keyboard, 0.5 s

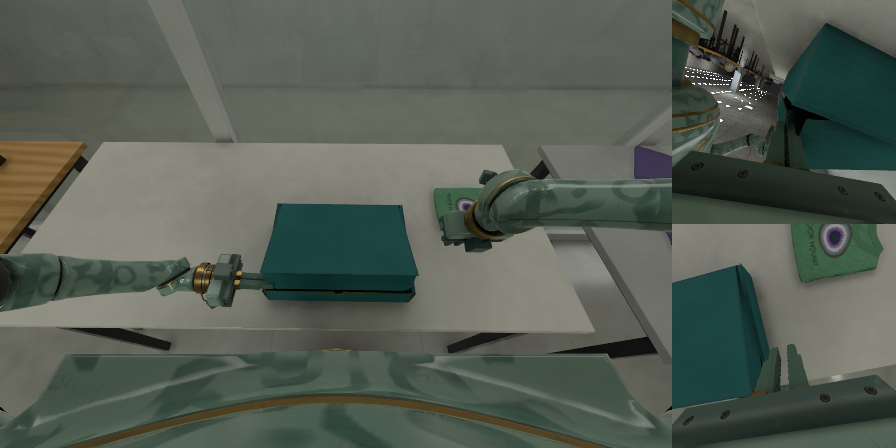R 257 495 275, 1 97 24, 100 0 -1, 11. L -157 576 208, 99 15 -2, 0 15 99, 2. Base. Head 0 57. Camera 691, 0 84 54, 100 0 0

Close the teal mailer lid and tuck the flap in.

L> f10 i6 x2
